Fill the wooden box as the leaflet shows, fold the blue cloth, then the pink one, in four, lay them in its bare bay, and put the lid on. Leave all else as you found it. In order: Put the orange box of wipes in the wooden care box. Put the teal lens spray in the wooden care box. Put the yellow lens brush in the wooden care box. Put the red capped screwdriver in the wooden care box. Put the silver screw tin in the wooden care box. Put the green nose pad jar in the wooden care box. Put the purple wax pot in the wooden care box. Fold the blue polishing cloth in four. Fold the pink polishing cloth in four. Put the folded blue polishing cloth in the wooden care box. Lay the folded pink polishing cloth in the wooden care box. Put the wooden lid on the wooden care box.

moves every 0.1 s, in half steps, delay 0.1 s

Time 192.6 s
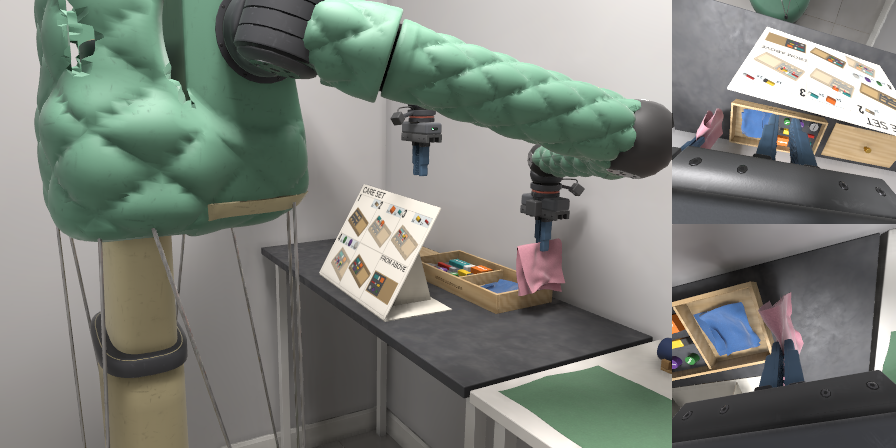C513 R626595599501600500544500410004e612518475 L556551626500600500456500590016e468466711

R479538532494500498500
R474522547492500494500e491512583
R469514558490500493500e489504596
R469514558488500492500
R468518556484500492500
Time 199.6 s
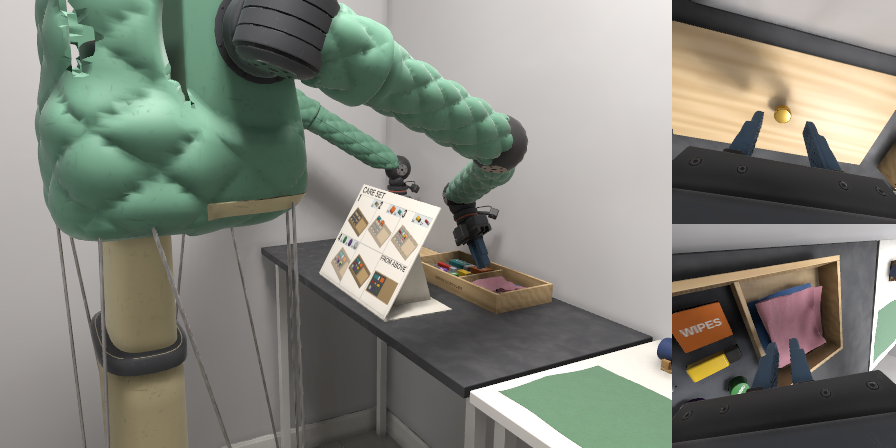C513 R604616643525582449536443426016e582524552 L556617752500600500542500409054e452496714

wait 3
L495504497500498500500
L493518496502496501500
L493536496
L493546496500498500500
L495542497
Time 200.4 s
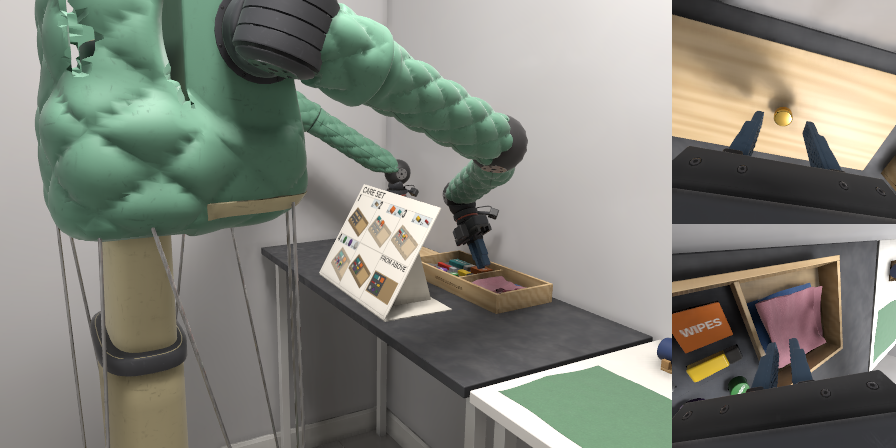C513 R604616643525582449536443426016e582524552 L555623752500600500544500410054e454500713

L495530497
L497512498
hold
hold
L499494497502500501460
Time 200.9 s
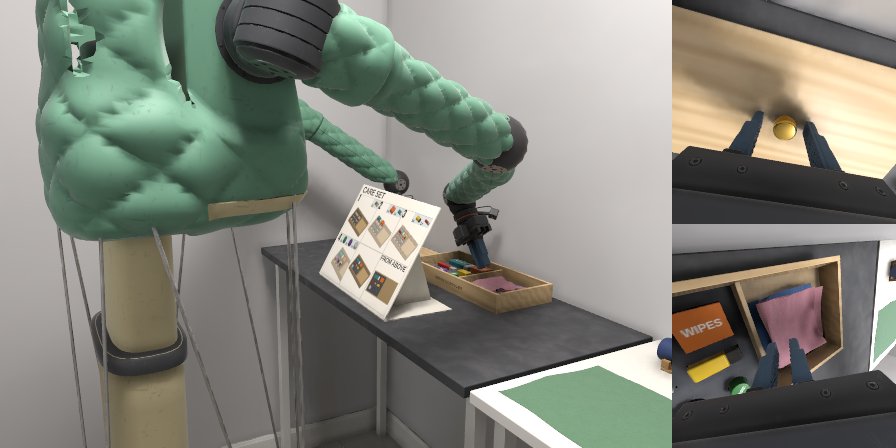C513 R604616643525582449536443426016e583524551 L554629752500600500544500410054e454502712

L499496497502500501460
L499496497500500500460
L499496497500500500461
hold
hold
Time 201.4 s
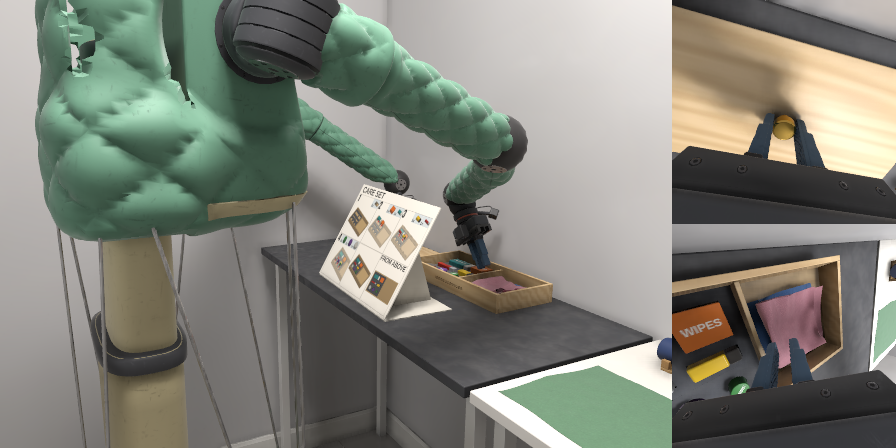C513 R604616643525582449536443426016e582524552 L554629752499600500544500410027e455502712

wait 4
R501492491503500502500 L499482497e524502492
R505484484508500503500 L499466494
R512470472513500506500 L505440484
R515460459518500509500 L512420467
R521448449524500511500 L524422442
